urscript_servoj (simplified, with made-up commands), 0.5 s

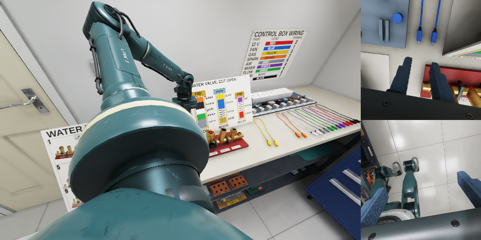R joints -6 124 35 121 -47 92 -135, 308 -280 368, 0 0 -100, 0 -100 0, 110. L joints 19 122 -56 107 -63 52 -110, 246 568 128, 1 -2 -100, 99 -12 1, 29. Torso joints 413. Base. Head 71 38. Camera 57 81 533, 26 74 -62, 95 -33 0
right: servoj([-0.1000, 2.1665, 0.6053, 2.1121, -0.8240, 1.6131, -2.3649])
right: rq_move(0)
left: servoj([0.3234, 2.1258, -0.9786, 1.8650, -1.1068, 0.9067, -1.9283])
left: rq_move(187)
set_torso([0.413])
set_base([0.000, 0.000, 0.0000])
set_head([1.2384, 0.6672])

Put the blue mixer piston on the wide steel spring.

left: servoj([0.4478, 2.0615, -1.2661, 1.7368, -1.1040, 0.8070, -2.4772])
set_base([0.000, 0.000, 0.0001])
